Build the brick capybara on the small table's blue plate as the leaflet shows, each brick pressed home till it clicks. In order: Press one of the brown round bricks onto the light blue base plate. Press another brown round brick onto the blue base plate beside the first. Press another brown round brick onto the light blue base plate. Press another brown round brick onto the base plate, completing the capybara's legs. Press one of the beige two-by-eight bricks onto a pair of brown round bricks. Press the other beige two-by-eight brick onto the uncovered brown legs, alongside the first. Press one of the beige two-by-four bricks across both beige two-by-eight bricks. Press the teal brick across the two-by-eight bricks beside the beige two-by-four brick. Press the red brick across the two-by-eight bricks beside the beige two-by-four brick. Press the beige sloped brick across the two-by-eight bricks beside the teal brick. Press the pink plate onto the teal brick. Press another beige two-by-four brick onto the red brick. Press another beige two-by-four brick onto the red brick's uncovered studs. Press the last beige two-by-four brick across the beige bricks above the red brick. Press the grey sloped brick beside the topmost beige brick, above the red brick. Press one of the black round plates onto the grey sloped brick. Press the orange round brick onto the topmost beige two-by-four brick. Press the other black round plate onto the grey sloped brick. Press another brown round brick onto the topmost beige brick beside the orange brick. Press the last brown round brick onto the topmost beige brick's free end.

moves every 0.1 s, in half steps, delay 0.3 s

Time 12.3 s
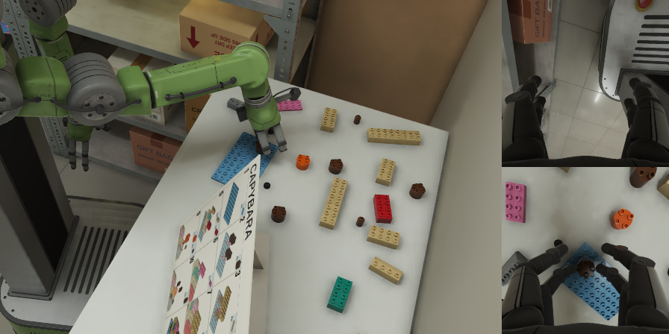C552 R529743461524597508530501405049t518467647i518532647m482525647r482475646e445671423 L397833524494599513490512401126t518574647i518426647m482426647r482574647e401694516

hold
R498498498
hold
Rm500491500r500510500
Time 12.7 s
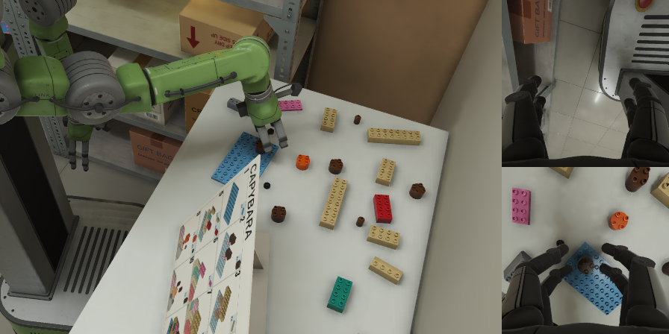C552 R529740461525597508529501404048t518468647i518532647m482531647r482469646e445670423 L397833524494599513490512401126t518574647i518426647m482426647r482574647e401694516

Rm500493502r500507502
Rm500493502r500507502
Rm500492501r500507502
Rm500490500r500509500
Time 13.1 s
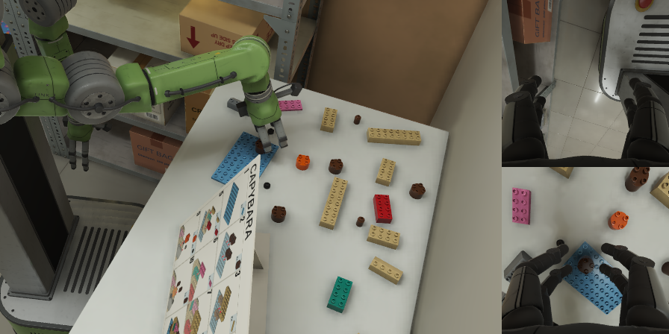C552 R529740461525597508529501404048t518468647i518532647m482528647r482473646e444670423 L397833524494599513490512401126t518574647i518426647m482426647r482574647e401694516

Rm500489499r500510499
Rm500489498r500511498
Rm500491499r500509499
Rm500494499r500506499
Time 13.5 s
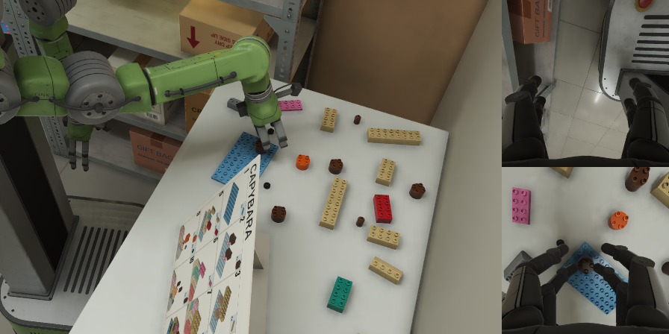C552 R529740461524597508529501404048t518468647i518532647m482519648r482481648e444670423 L397833524494599513490512401126t518574647i518426647m482426647r482574647e401694516

hold
hold
R498508498498498498500
R498514498
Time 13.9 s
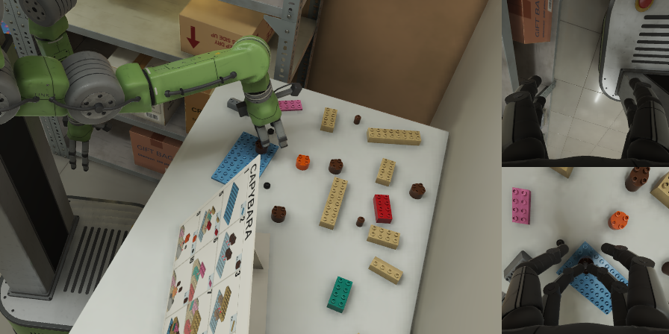C552 R529740461524597508529501404048t518468647i518532647m482509647r482491647e444670423 L397833524494599513490512401126t518574647i518426647m482426647r482574647e401694516

R498518498
R497522496
R497526496m500503501r500498502
R497528496m500505502r500496503
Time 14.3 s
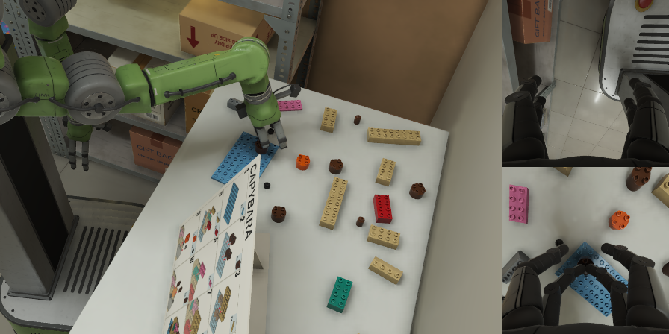C552 R529741461525597507530499405048t518468647i518532647m482507646r482493646e444671423 L397832524494599513490512401126t518574647i518426647m482426647r482574647e401694516

Rm500507504
Rr500494504
Rm500506504r500493504
R497528494
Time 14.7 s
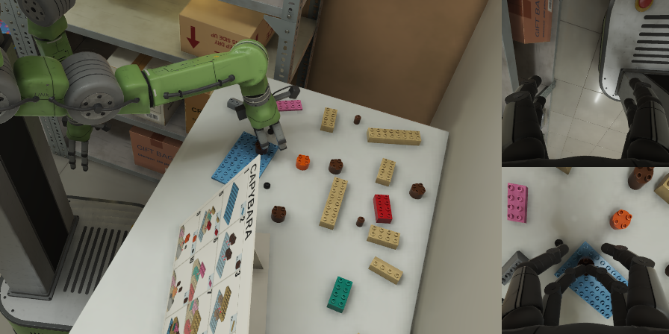C552 R529742462526596507530499405048t518468647i518532647m482507645r482495645e445671424 L397832524494599513490513401126t518574647i518426647m482426647r482574647e401694516

R497524494m500501501r500498501
R499510496r500499500
R499490496t500499500i500501500m500501500
R500472498t500498500i500502500m500503500r500498500
R502458498502502498500t500495500i500505500m500511500r500490500
R498450490500518500500t500497500i500503500m500517501r500484501
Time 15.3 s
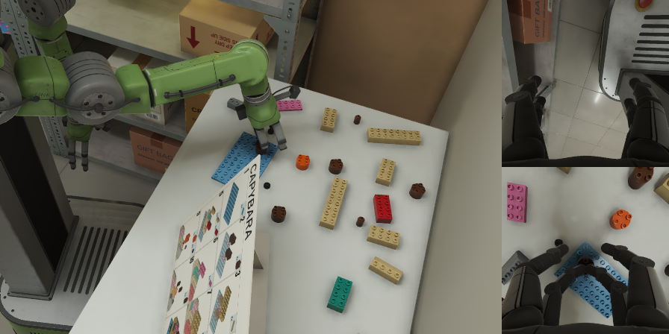C552 R529742461525597507530499405048t518468647i518532647m482506645r482494645e445671424 L397833524494599513490512401126t518574647i518426647m482426647r482574647e401694516

R498446478500534502500t500501500i500500499m500519501r500480501
R501454467500546502500t500503500i500497500
R503466457499554504500t500504500i500496500
R506472450499558504500t500504500i500495500m500503500r500496500
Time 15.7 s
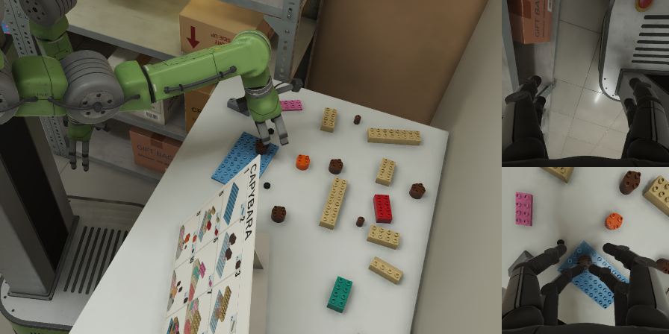C552 R529734460525597506525500403054t518464647i518535647m482515646r482486646e444669423 L397833524493599513490512401126t518574647i518426647m482426647r482574647e401694516

R505476448501558504500t500504500
R504478449501556504500
R504478449501556504500i500499500
R503480447501556504500
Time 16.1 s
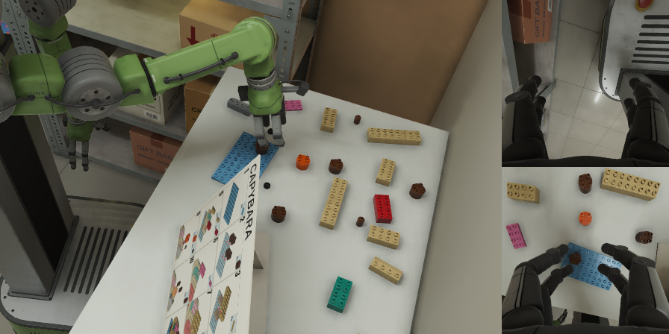C552 R530726451523597496486500401047t518468647i518531647m482528647r482472646e445667422 L397833524494599513490512401126t518574647i518426647m482426647r482574647e401694516

R503482447501556504500
R505484446503556504500
R505482446502558502500
R505484444502558502500
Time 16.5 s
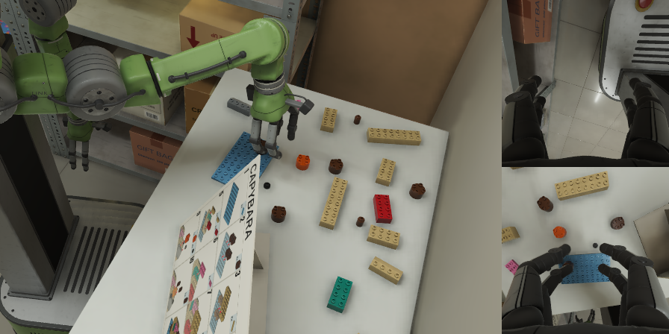C552 R531721440518598489446500416042t518471647i518529646m482529647r482471646e447665421 L397833524494599513490512401126t518574647i518426647m482426647r482574647e401694516

R505484444502556502500
R503484445502556502500
R503486445502556502500
R505490444502556502500
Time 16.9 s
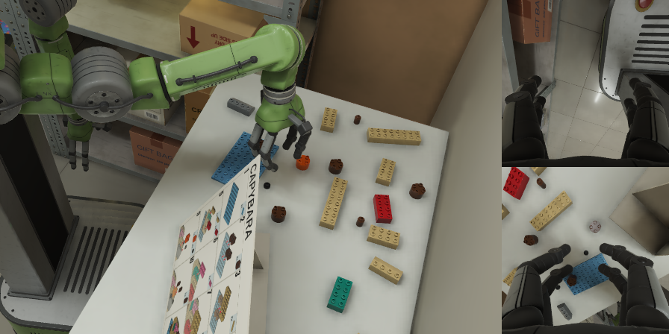C552 R532718429511598485418501443042t518471647i518529646m482529647r482471646e451663418 L397833524494599513490512401126t518574647i518426647m482426647r482574647e401694516

R505496446502554502500
R502506461502544500500e514494486
R500514478502530500500
R498508490500514500500
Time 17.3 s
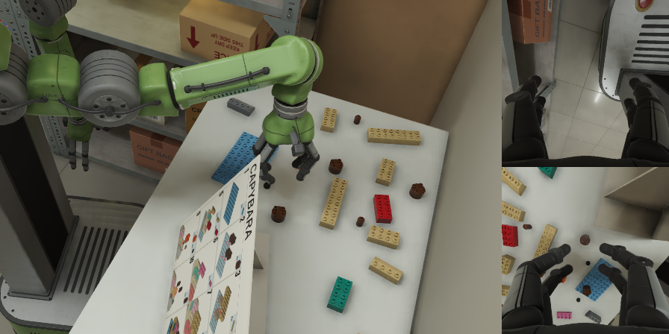C552 R533715416502599485401500488042t518471647i518529646m482529647r482471646e456661414 L397833524494599513490513401126t518574647i518426647m482426647r482574647e401694516

R498502498500504500500
hold
hold
hold
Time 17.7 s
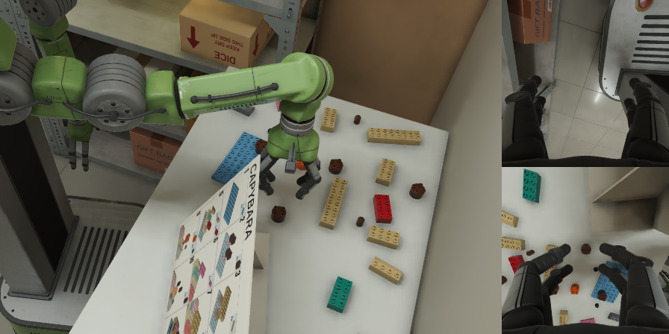C552 R533717410498599486401500512042t518471647i518529646m482529647r482471646e458661412 L397832524493599513490513401126t518574647i518426647m482426647r482574647e401694516

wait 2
Re498482500
Re498468500
Re498464500 Le498500500
Re498466500
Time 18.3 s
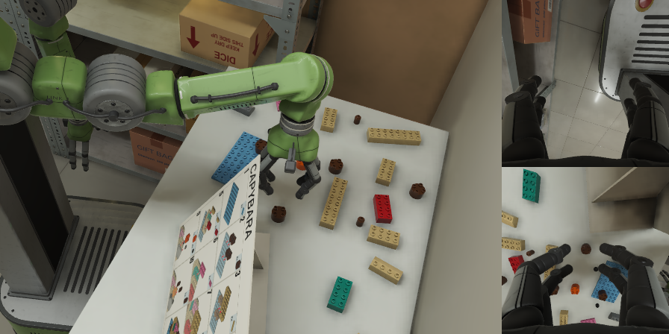C552 R533717410498599486401500512042t518471647i518529646m482529647r482471646e458661412 L397832524494599513490513401126t518574647i518426647m482426647r482574647e401694516

Re500468500
hold
hold
hold
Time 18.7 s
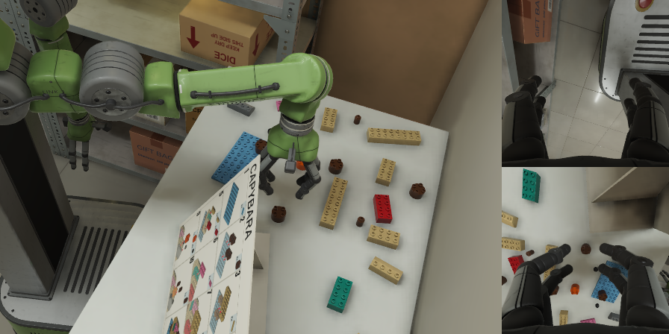C552 R533717410498599486401500512042t518471647i518529646m482529647r482471646e458654412 L397833524494599513490513401126t518574647i518426647m482426647r482574647e402694516

R498512500
R498528500
R498540500e498528500
R498546500
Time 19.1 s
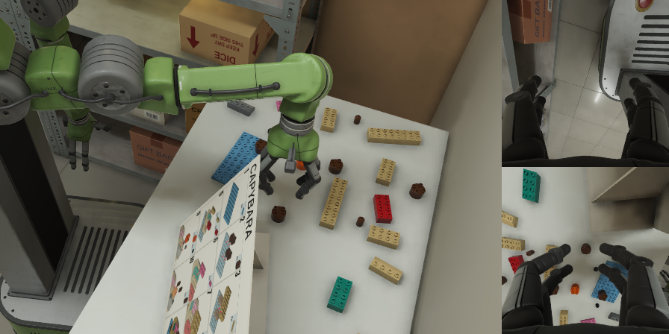C552 R533717410498599486401500512042t518471647i518529646m482529647r482471646e458652412 L397833524494599513490513401126t518574647i518426647m482426647r482574647e402694515

R498548498500500498500
R498546498
R498548500
R498548500
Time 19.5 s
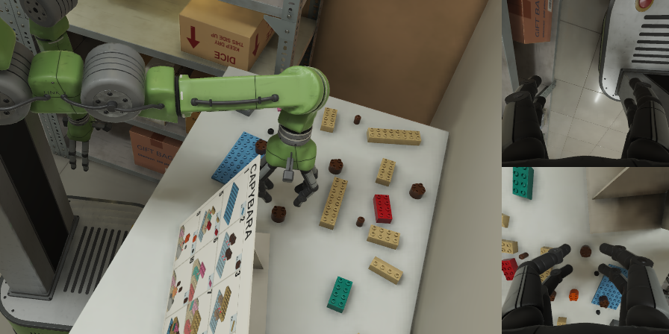C552 R533726410498599486401499512042t518471647i518529646m482529647r482471646e458656412 L397833524494599513490513401126t518574647i518426647m482426647r482574647e402694516

R498548500
R498546498
R498540498
R498530498
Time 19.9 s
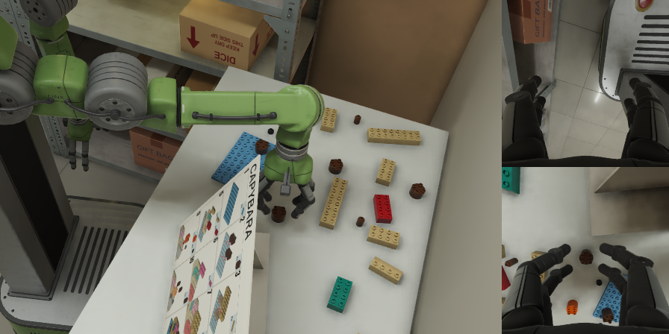C552 R533735410498599486401500512042t518471647i518529646m482529647r482471646e459661412 L397832524494599513490513401126t518574647i518426647m482426647r482574647e402694516

R498516500
hold
hold
hold
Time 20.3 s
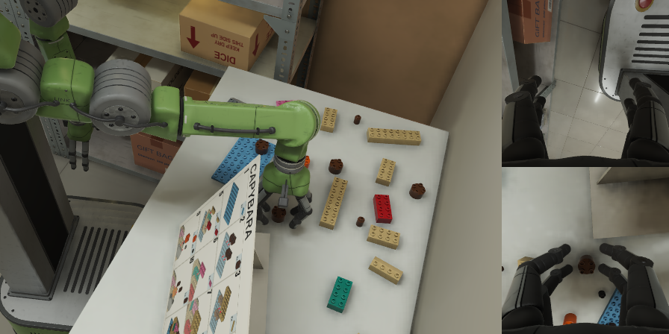C552 R533745410498599486401500512042t518471647i518529646m482529647r482471646e460664412 L397832524494599513490513401126t518574647i518426647m482426647r482574647e402694516

R498498498500502500500
Rm500491500r500510500
Rm500487498r500513498
Rm500484496r500516496
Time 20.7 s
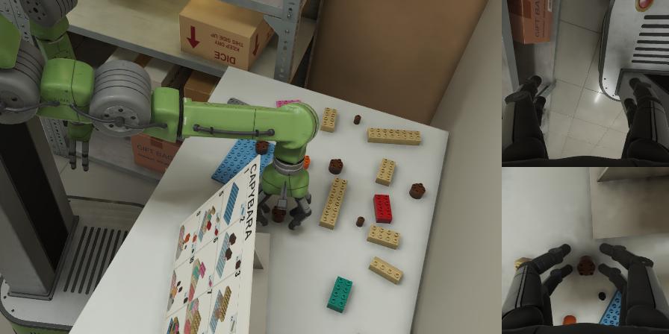C552 R533746410499599486401500513042t518471647i518529646m482529647r482471646e460665412 L397833524494599513490513401126t518574647i518426647m482426647r482574647e402694516

Rm500485495r500515495
Rm500485494r500515494
Rm500485494r500515494
hold
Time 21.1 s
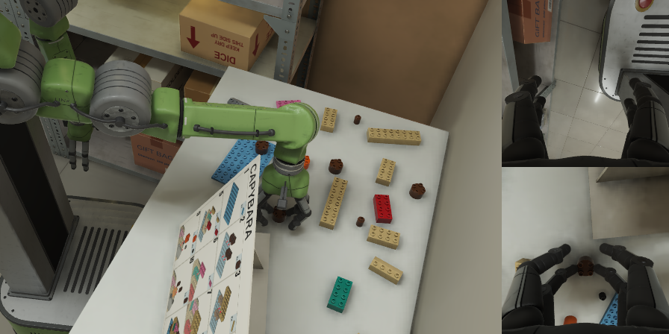C552 R533746410498599486401500513042t518471647i518529646m482521646r482479646e460665412 L397832524494599513490513401126t518574647i518426647m482426647r482574647e402694516

Rm500486495r500513496
hold
Rm500487496
hold
